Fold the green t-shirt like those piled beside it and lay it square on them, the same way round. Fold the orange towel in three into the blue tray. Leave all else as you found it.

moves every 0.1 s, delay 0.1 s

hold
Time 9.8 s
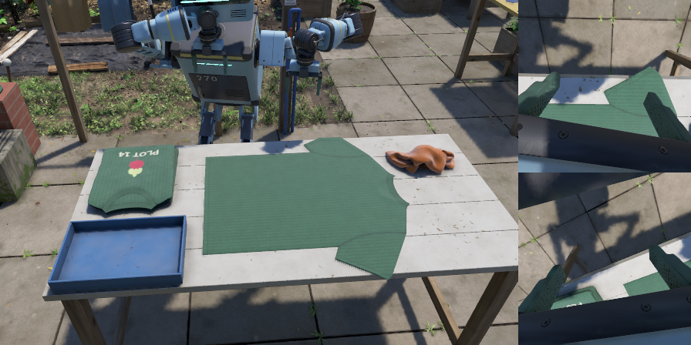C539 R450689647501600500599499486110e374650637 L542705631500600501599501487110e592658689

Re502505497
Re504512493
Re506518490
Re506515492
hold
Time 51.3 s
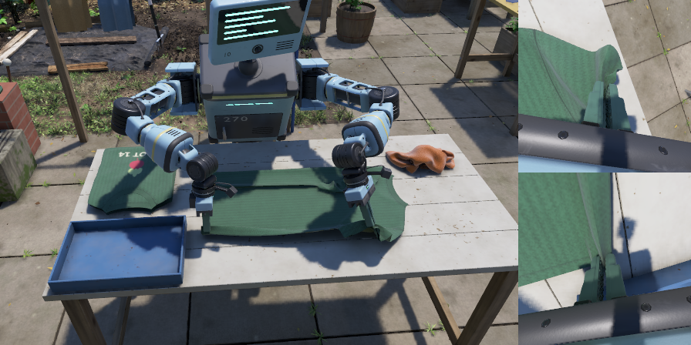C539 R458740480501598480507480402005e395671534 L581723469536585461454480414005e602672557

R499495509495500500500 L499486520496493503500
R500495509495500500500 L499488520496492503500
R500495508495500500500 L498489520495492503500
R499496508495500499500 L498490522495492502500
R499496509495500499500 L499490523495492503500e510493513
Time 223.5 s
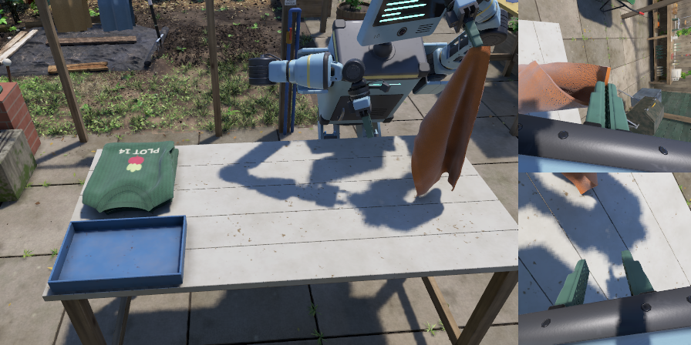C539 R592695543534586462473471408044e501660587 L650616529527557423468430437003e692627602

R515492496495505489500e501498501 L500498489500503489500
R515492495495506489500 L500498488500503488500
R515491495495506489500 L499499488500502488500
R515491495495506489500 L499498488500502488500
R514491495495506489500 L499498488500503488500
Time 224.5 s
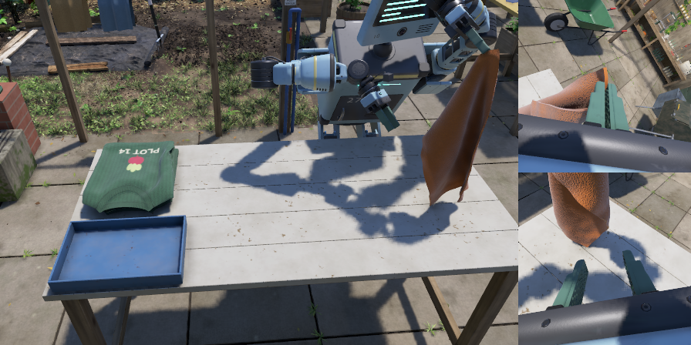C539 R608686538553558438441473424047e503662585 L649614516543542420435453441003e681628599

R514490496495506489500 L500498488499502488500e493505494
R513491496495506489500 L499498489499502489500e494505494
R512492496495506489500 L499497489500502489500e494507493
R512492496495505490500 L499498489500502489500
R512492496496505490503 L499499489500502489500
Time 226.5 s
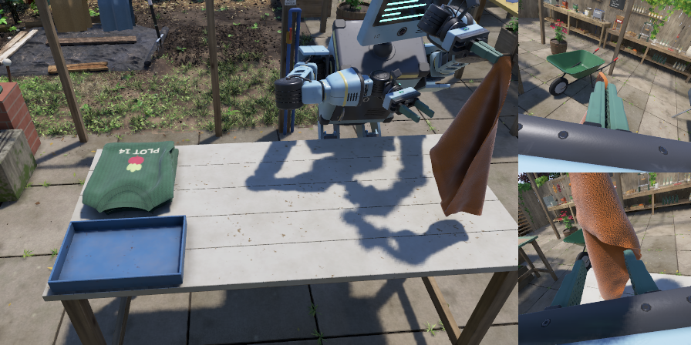C539 R628672532550509414413500450050e523672571 L648611499549514414413500450003e674638590

hold
hold
hold
hold
hold
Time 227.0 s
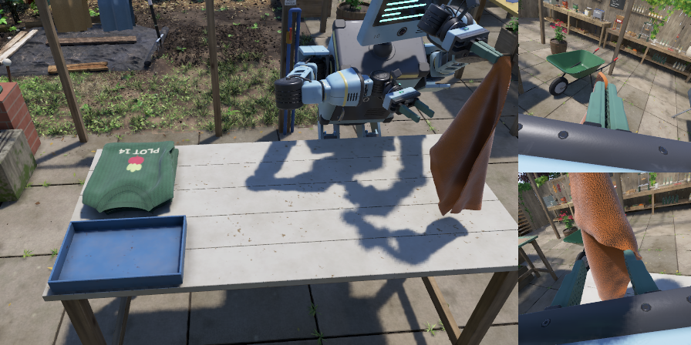C539 R628672532550509414413500450050e524672571 L648611499549514414413500450003e674638590

hold
hold
hold
hold
hold
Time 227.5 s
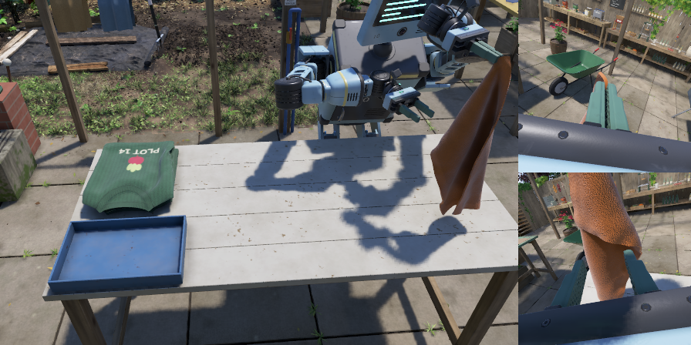C539 R628672532550509414413500450050e524672571 L648611499549514414413500450003e674638590

hold
hold
hold
hold
hold
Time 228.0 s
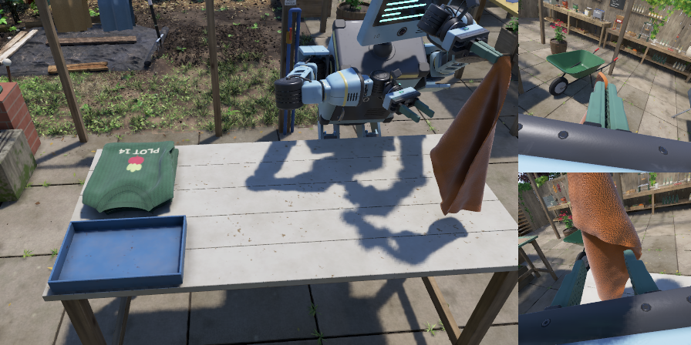C539 R628672532550509414413500450050e524672571 L648611499549514414413500450003e674638590

hold
hold
hold
hold
hold
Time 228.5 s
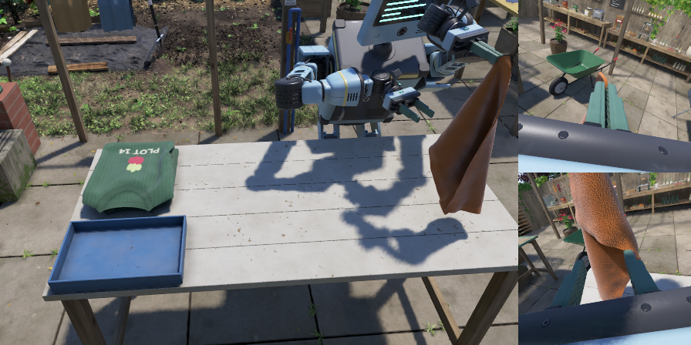C539 R628672532550509414413500450050e524672571 L648611499549514414413500450003e674638590

hold
hold
hold
hold
hold
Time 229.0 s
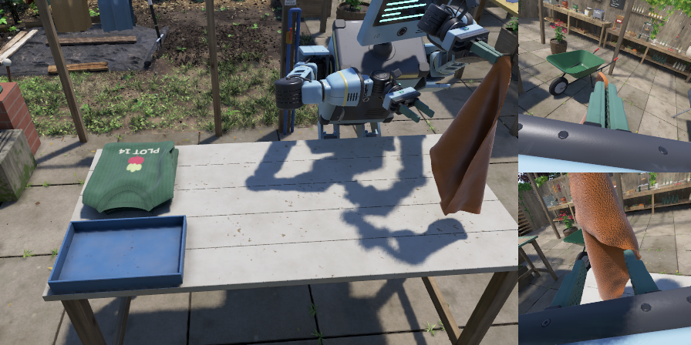C539 R628672532550509414413500450050e524672571 L648611499549514414413500450003e674638590

hold
hold
hold
hold
hold
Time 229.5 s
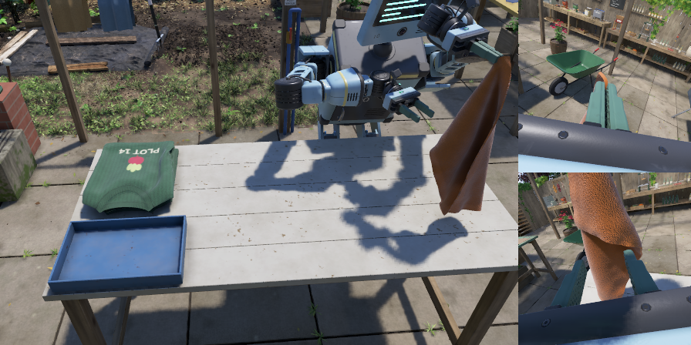C539 R628672532550509414413500450050e524672571 L648611499549514414413500450003e674638590

hold
hold
hold
hold
hold
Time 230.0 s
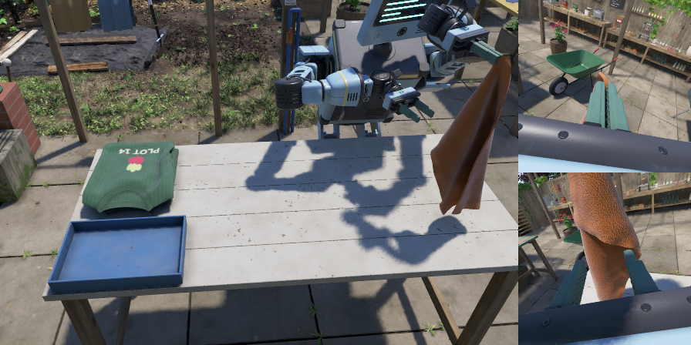C539 R628672532550509414413500450050e524672571 L648611499549514414413500450003e674638590

hold
hold
hold
hold
hold
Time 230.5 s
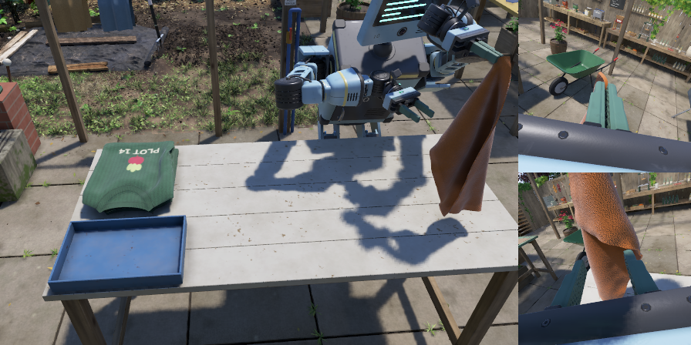C539 R628672532550509414413500450050e524672571 L648611499549514414413500450003e674638590

hold
hold
hold
hold
hold
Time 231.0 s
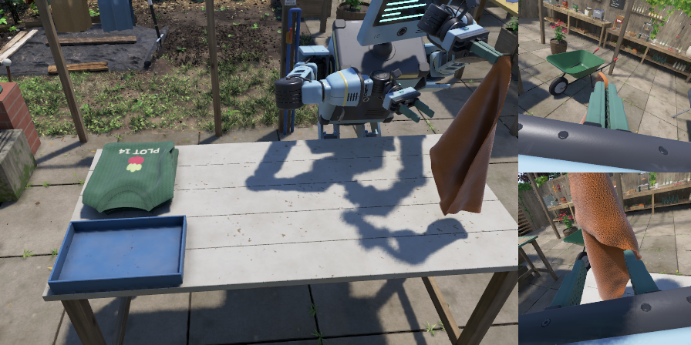C539 R628672532550509414413500450050e524672571 L648611499549514414413500450003e674638590

hold
hold
hold
hold
hold
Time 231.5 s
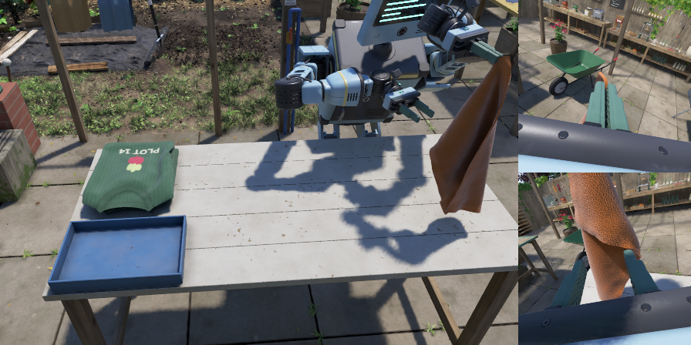C539 R628672532550509414413500450050e524672571 L648611499549514414413500450003e674638590

hold
hold
hold
hold
hold
